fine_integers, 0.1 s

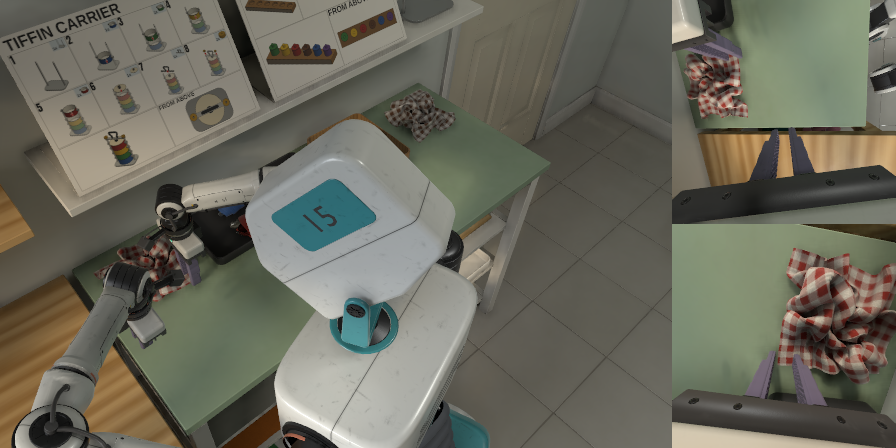R 614 -146 795, 3 -1 -100, 95 -32 3, 32. L 526 84 902, 25 -7 -97, -93 27 -26, 18. Base. Camera -133 433 1942, 34 -58 -74, -86 -51 0
61388,-14581,79457,25353,18160,235,3182,52551,8366,90161,-17859,23701,-3137,1830,0,0,0

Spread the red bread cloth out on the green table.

61370,-14608,79114,25350,18154,230,3182,52549,8371,90161,-17860,23701,-3137,1830,-2,3,-1
